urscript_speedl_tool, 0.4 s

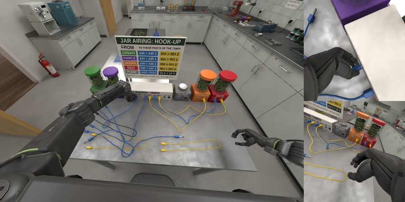R 418 510 174, -37 93 6, 16 0 99, 21, tips 12 23 104, 20 56 105, 5 56 105, -9 34 55, -18 32 50. L -132 608 547, 67 66 34, 71 -71 -2, 9, tips 10 -28 104, 20 -50 105, 5 -50 105, -8 -34 53, -18 -33 48. Base. Head 4 50. Camera 651, 0 77 64, 100 0 0

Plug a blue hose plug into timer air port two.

speedl(in_tool([0.000, -0.001, -0.001, 0.00, 0.00, 0.00]), a=5) # right
rq_move(190) # right
set_thumb([0.000, 0.000, 0.000]) # right
set_index([0.000, 0.000, 0.000]) # right
set_middle([0.000, 0.000, 0.000]) # right
set_ring([0.000, 0.000, 0.000]) # right
set_little([0.000, 0.000, 0.000]) # right
speedl(in_tool([0.000, 0.000, -0.001, 0.01, 0.01, 0.02]), a=5) # left
rq_move(255) # left
set_thumb([0.006, -0.040, -0.041]) # left
set_index([-0.004, 0.029, -0.021]) # left
set_middle([-0.002, 0.024, -0.020]) # left
set_ring([0.000, 0.000, -0.008]) # left
set_little([0.001, -0.002, -0.008]) # left
set_base([0.000, 0.000, 0.000])
set_head([0.00, 0.00])
